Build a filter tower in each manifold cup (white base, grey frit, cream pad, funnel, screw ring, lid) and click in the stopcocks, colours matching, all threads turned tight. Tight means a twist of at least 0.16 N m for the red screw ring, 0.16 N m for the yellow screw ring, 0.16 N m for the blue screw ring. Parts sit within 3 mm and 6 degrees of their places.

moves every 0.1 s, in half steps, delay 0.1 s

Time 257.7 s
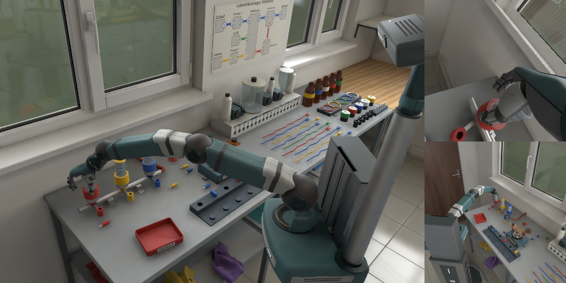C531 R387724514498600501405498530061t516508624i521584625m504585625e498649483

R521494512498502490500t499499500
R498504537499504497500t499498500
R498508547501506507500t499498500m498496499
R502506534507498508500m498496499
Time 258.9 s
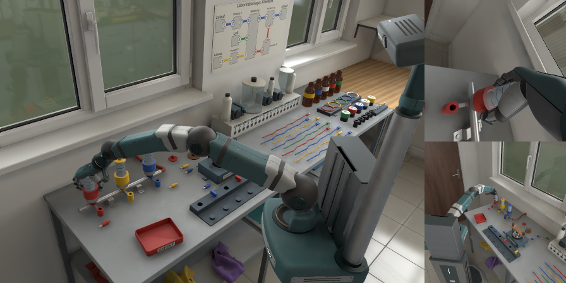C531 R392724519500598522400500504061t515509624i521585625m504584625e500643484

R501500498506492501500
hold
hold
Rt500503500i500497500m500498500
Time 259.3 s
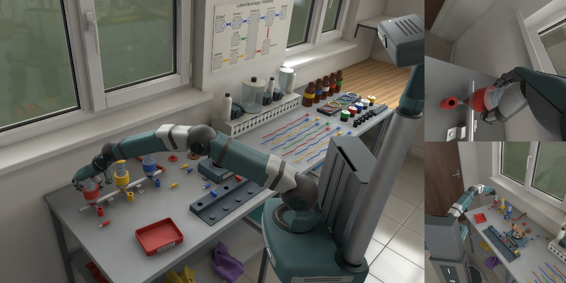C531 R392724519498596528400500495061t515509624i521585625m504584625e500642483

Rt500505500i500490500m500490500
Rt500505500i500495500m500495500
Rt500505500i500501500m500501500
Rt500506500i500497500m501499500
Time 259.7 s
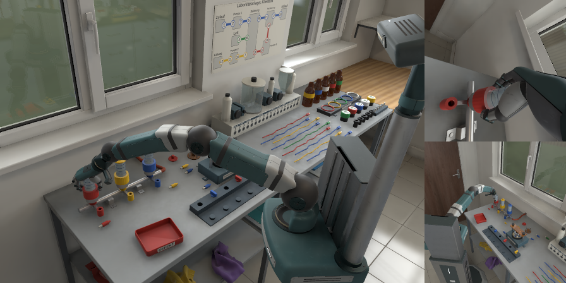C531 R392724519498596528400500495055t515511624i521582625m504581625e500642483

Rt501514499i500490499m501495499
Rt501520497i500484498m500491498
R500500500494508499500t501520497m500491498
R499498502485518500500t501521496i499485498m500491498
R500498504480524500500
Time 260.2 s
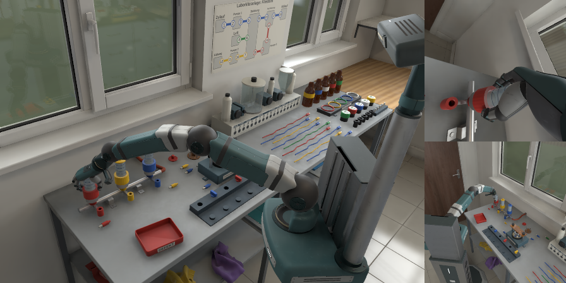C531 R392724519499596527400500497053t515514624i521581625m504581625e500642483

R500498504479526502500t503521497
R500498504480528504500
R502498505480528504500
R501498507480528504500t506521497
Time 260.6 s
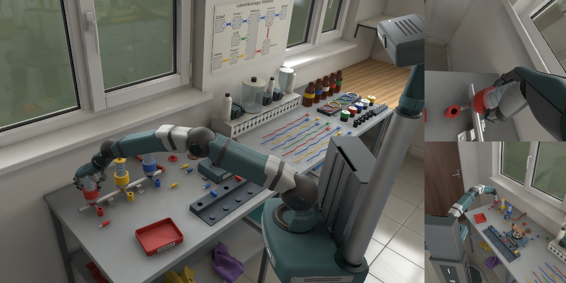C531 R392724519502599513401500515052t512514624i521581625m504581625e500644484

R501498507480528504500
R504498506481528507500t508522497
R504498506481528507500
R504498506481528507500
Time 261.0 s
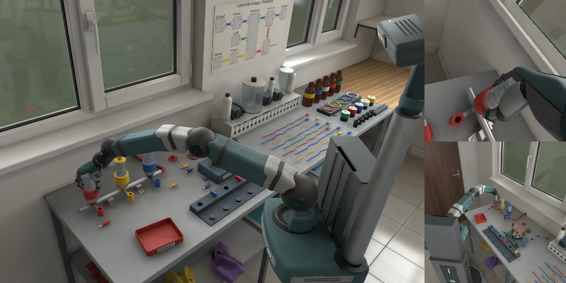C531 R392724519499600499406500534052t512514624i522580625m504581625e500645485

R504500506482528509500
R506500507482528511500t509521496m500491499
R506500507482528511500
R507500510482528511500t512521497
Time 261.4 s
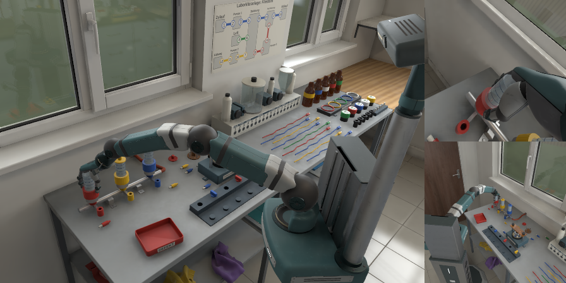C531 R392724519492599487414500551052t510514624i522580625m504582625e501643486

R508502510483528514500
R508502510487520509500
R508500510494510504500
R508500510t503519497m500489499
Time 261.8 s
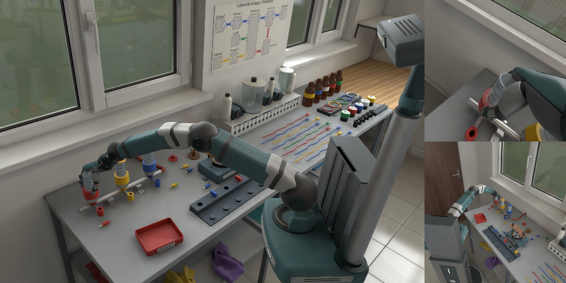C531 R391724518481596479424499565051t518516624i522580625m504583625e502640486

hold
Rt503517497i498488498m500490499
Rt501508499i499494499m500495499
R507498510t500499500i500501500m499500500
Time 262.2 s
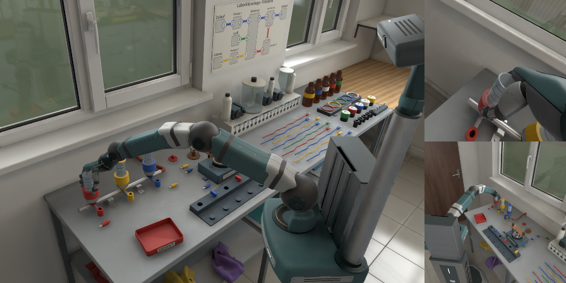C531 R391724518481596478424499565051t518515624i522580625m505583625e502640486

Rt500498500i500502500m499503500
Rt500496500i500504500m499504500
Rt498492500i499506500m500507500
Rt497492500i499506500m500502500
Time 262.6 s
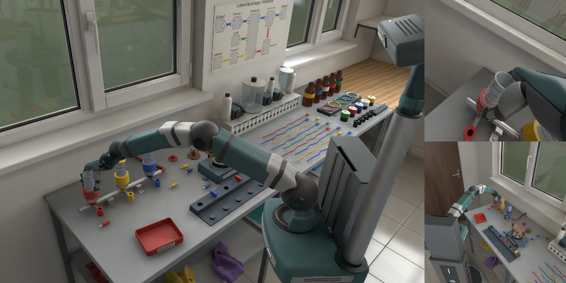C531 R392724520481596478425500566059t518511625i522584625m504586625e502640486

Rt497496500i499503500
R501500498i499500500
R501494498t499501500
R501474498
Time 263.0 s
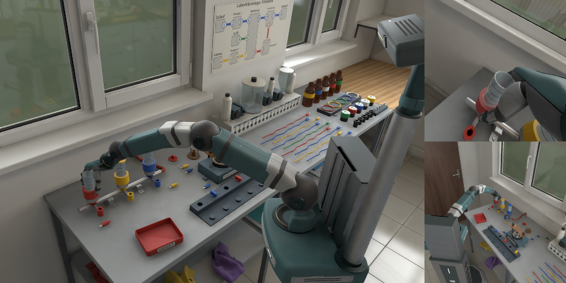C531 R392723519481596478425500566067t515506625i521588625m504588625e502639486

R500448500
R501418503
R500402504500502500500
R503404512
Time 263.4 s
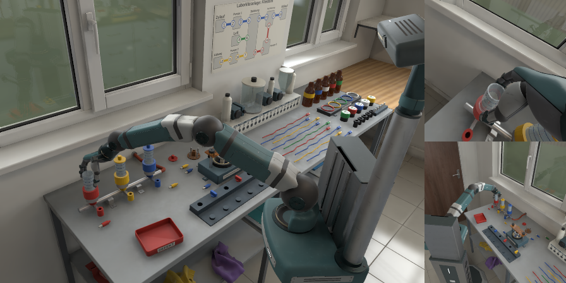C531 R392711520480596478425500566067t515506625i521588625m504588625e504634485

R507422528500504500500
R514448555501506498500
R523468579501510498500
R531482596503510497500
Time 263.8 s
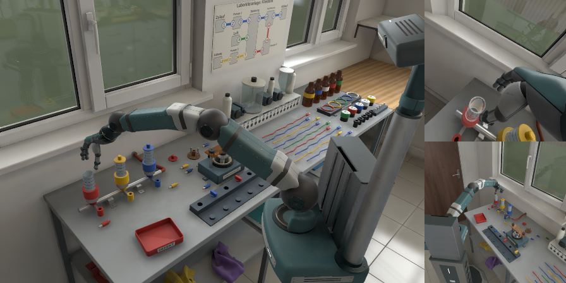C531 R394697528480596479428500569067t515506625i521588625m504588625e508629487

R536484603504508495500
R541484607506508496500
R546488605507506494500
R550500602508504493500
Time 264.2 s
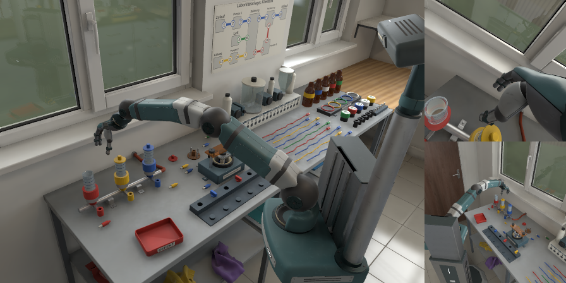C531 R402693549481597484432499573067t515506625i521588625m504588625e510631495

R553510599508502493500
R558518598508502493500
R564518596508502493500
R568520591508502493500
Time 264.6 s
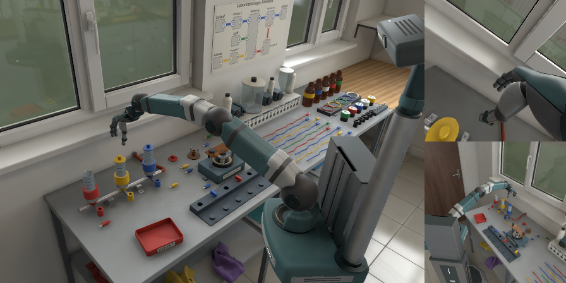C531 R413696569487599489434499575067t515506625i521588625m504588625e513635503

R571522586509500491500
R570526581509500491500
R569534574506502492500
R568552567505502494500
